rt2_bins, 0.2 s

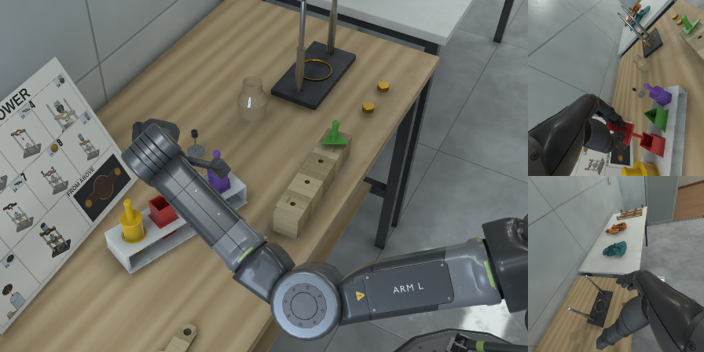R 383 -303 1201, 76 16 -62, 3 -98 -22, 96, tips 15 -12 123, 21 106 124, 4 106 125, -13 107 122, -28 104 102. L 677 213 948, 32 -7 -94, -42 89 -21, 3, tips 14 -35 124, 25 -52 126, 6 -54 125, -10 -43 56, -22 -42 51. Base. Camera 100 854 1800, 34 -60 -72, -87 -50 1

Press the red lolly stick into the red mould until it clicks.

0 128 128 128 128 128 128 0 128 128 128 128 128 128 128 128 128 128 128 128 128 128 128 128 129 127 128 128 128 255 128 128 128 128 128 128 128 128 128 128 128 128 128 128 128 128 128 128
